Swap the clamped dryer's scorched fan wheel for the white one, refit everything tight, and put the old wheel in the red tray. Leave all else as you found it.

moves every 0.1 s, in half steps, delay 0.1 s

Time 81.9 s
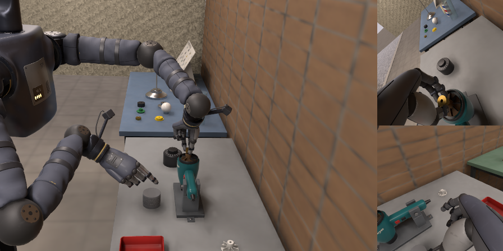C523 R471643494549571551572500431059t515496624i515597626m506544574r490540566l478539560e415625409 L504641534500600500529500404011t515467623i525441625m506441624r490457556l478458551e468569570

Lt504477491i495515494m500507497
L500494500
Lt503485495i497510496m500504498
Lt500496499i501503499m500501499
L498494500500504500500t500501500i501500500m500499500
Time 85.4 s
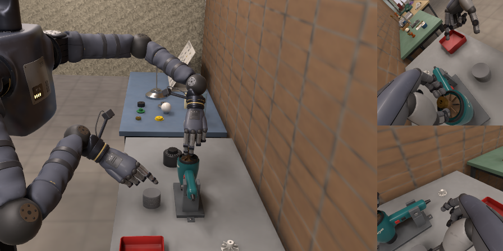C523 R471644494549571551572500431059t515496624i515597626m506544574r490540566l478539560e415624409 L504641534499600500505500600028t515474624i524432625m507432625r490460566l478461559e455573612

hold
L498498502500498500500t500499500i500502500m500503500
L500498502500496500500t500491500i500505500m500505500
Lm500505500
L500500500500496500500t500497500i500505500m500505500
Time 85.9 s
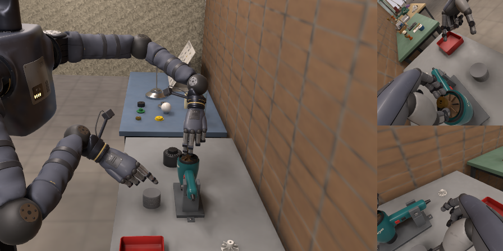C523 R471643494549571551572500431059t515496624i515597626m506544574r490540566l478539560e415624409 L504641534500600500505500600020t515470624i524435625m507435625r490460566l478461559e455572612

L500498498500494500500t500501500m500502500
L500500498500488500500t501491497i499504499m499504498r500499499
L500500498500472500500t502477492i498509496m499509495r500500497l501500498
L500500500500456500500t504467485i498514494m499515492
L500498500500450498500t504468486r500500497l501499497e489456513
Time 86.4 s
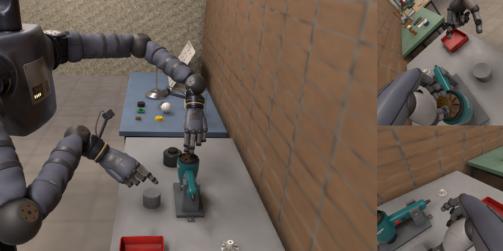C523 R471644494549571551572500431059t515496624i515597626m506544574r490540566l478539560e415624409 L504641534500600500489500599013t515468624i523440624m506439624r490460564l479461558e453570615

L500498498500450498500i498513495m499515493r500500497
L502498498500450500500r500500497l501499498
L500500500500450500500r500500497l500500498
L500500500500450500500t503469486l500500498e501458490
L500500500500450502500i498514494r500499497l500500498e500488498
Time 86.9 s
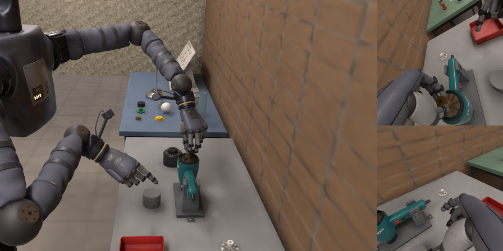C523 R471643494549571551572500431059t515496624i515597626m506544574r490540566l478539560e415625409 L504641534501600500446500584012t516467623i523440624m505439624r490460560l479460554e452557614

L500500498500450502500e497522510
L500500500500448500500t502470486r500499498l500499498e497540512
L502500500500446498500
L502498500500430500500
L502498500500414500500m501515493r500499499l500499499
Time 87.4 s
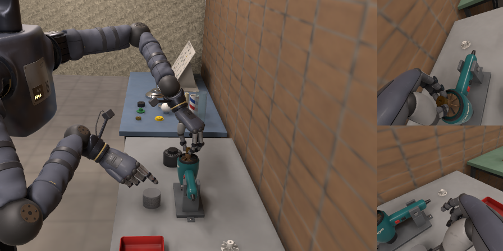C523 R471643494549571551572500431059t515496624i515597626m506544574r490540566l478539560e415625409 L504641534500600500413500550011t515466623i524440624m504439624r490459557l478459552e453564615

L502500500500400500500
L502500500500392500500e540522430
L500500500500386500500r499498499e543516414
L500500502502386500500
L500500502502386500500e532526407
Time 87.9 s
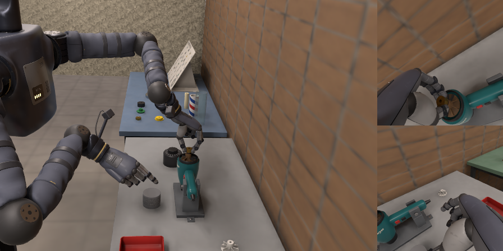C523 R471643494549571551572500431059t515496624i515597626m506544574r490540566l478539560e415625409 L504641534500600499409500458012t515467623i524441624m507439625r490457556l478458551e462570597

L498502502502386502500e525526412
L498502502500386502500e521496412
L498502502500388502500e517468412
L498498500502394500500e510474425
L496498500502404500500e505500443
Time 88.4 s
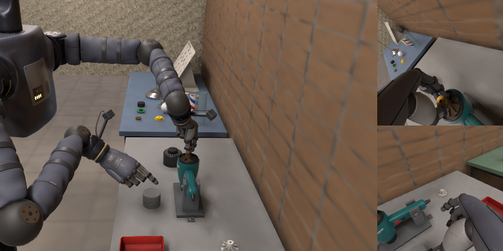C523 R471643494549571551572500431059t515496624i515597626m506544574r490540566l478539560e415624409 L505641534500600500490499401012t515467623i524441624m507439625r490457556l478458551e467569575

L496498502500434500500e503502468
L498494500498470500500
L496492500e500484496
L496494500500502500500e500488498
Le500498500
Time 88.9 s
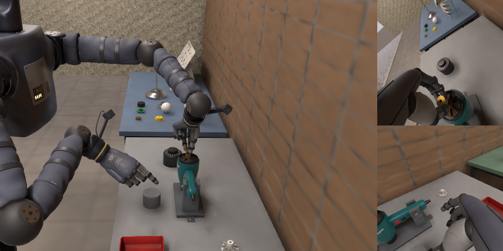C523 R471643494549571551572500431059t515496624i515597626m506544574r490540566l478539560e415625409 L505640534500600500530500405012t516467623i524441624m507439625r490457556l478458551e468567570

hold
Rt500501500
R511494515t500505500i500496500 L498490500t500472488i498512496m499514493
R529488536498500502500 L498476500t500474489i498511496m499513494e500478500
R547482560496500504500t500504500i500496500 L499458510500504500500t500475490e497456510
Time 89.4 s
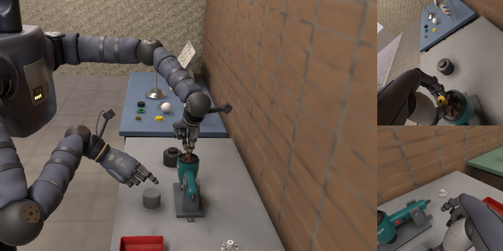C523 R472643496549571551572500431054t515500625i515594626m506544574r490540566l478539560e419626413 L504639534500600500529500404012t514466623i524441624m507438625r490457556l478458551e468566570

R561478577495500506500t500504500i500496500 L500444524500508500500t502477491i498510497e494444525
R570474586493500507500i500498500 L500446550498518500500e490438549
R572472588493500507500t500512500i500489500m500500498r500500498l501501498 L499454578500530500500t504478492i498509497e482434574
R565474581494500504500t500504500i500496500m499500500r500500499l501500500 L496462599500536500500m499514494e474442593
R554476570494500504500t501513500i501487500m500500498r500500498l500500499 L497464605500538502500e466454601
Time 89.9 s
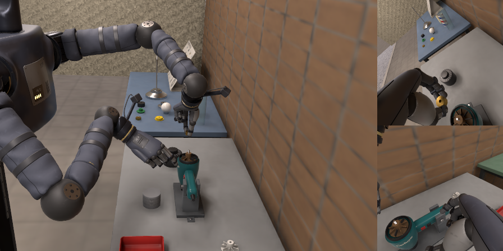C523 R489637516544576547572501431040t515509625i515585626m506544573r490540565l479539559e436623438 L504626547500600500513500401012t513467623i524441625m507438625r490457556l478458551e464550585

R543482553t500494500i500505500m500500501r500500501l500500501 L497466605500538502500e459466604
R531488537498500502500 L497468603500538500500e451470603
R518494521 L498470595500534500500e448486599
L497472581502530500500e451496584
R500500500500500500500 L497480562502524500500
